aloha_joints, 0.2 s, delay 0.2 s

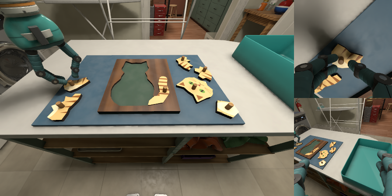R joints -21 42 82 119 -62 92 -121, 216 -500 330, 79 45 -42, 47 -88 -6, 126, tips 0 -75 146, 12 74 147, -12 74 147. L joints 64 63 -62 107 -103 84 12, 432 244 51, -2 1 -100, 71 -70 -2, 19, tips 0 18 146, 12 -18 147, -12 -18 146. Torso joints 473. Base. Head 0 50. Camera 185 0 240, 64 0 -77, 0 -100 0
[1.115, 1.105, -1.074, 1.867, -1.800, 1.469, 0.206, 0.15, 0.000, 0.018, 0.146, 0.012, -0.018, 0.147, -0.012, -0.018, 0.146, -0.373, 0.732, 1.439, 2.083, -1.081, 1.603, -2.118, 1.00, 0.000, -0.075, 0.146, 0.012, 0.074, 0.147, -0.012, 0.074, 0.147, 0.473, 0.000, 0.000, 0.000, -0.001, 0.873]

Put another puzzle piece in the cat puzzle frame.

[1.099, 1.089, -1.090, 1.855, -1.829, 1.455, 0.208, 0.04, 0.000, 0.010, 0.146, 0.012, -0.010, 0.147, -0.012, -0.011, 0.146, -0.373, 0.732, 1.439, 2.083, -1.081, 1.603, -2.118, 1.00, 0.000, -0.075, 0.146, 0.012, 0.074, 0.147, -0.012, 0.074, 0.147, 0.473, 0.000, 0.000, 0.000, -0.001, 0.873]
